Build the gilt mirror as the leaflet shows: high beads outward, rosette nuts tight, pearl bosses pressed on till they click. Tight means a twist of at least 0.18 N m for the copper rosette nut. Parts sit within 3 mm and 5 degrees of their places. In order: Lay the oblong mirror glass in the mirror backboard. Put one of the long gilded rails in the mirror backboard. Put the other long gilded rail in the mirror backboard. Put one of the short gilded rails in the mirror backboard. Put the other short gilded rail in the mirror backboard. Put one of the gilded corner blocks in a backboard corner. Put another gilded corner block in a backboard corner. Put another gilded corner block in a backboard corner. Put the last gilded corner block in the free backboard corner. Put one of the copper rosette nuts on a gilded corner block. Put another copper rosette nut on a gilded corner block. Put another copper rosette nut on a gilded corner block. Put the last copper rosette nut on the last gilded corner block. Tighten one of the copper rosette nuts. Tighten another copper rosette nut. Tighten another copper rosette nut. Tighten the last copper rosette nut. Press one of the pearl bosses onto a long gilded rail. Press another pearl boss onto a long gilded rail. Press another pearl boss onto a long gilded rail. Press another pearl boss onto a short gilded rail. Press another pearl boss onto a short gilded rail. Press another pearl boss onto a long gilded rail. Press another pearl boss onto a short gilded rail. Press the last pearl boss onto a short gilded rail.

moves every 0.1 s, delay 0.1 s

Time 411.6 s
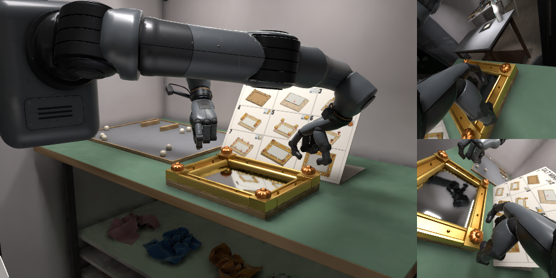C514 R568576506498600501447498585028t517516608i527577609m506544575r487540566e525508425 L495575533500600497469502595028t517484608i527423609m506456575r487460567e411495575

R499500500500500499500 L506500508500475500500
R500500500 L506500509501474500500e492484500
L507501510501474500500
L507501509501474500500
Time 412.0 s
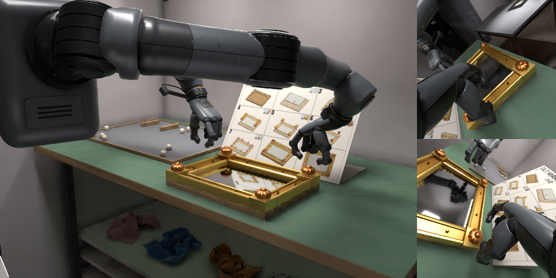C514 R568576506499600502448498585028t517516608i527577609m506544575r487540566e525508425 L498575537500600498435502576028t517484608i527423609m506456575r487460567e406490576

L507501509501474500500
L507500508501474500500e493500501
L507500507500474499500e488516504
L507500508500474499500e487523505
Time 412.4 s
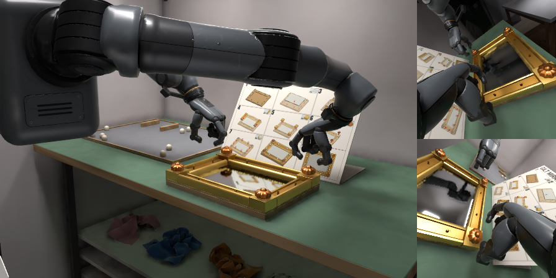C514 R568576506499600502448498585028t517516608i527577609m506544575r487540566e525508425 L501575541501600498410501545028t517484608i527423609m506456575r487460567e404485575

L507500509501473500500e491523504
L507501509501473499500e496521502
R500500500 L508500508500474499500
L508500508500474499500
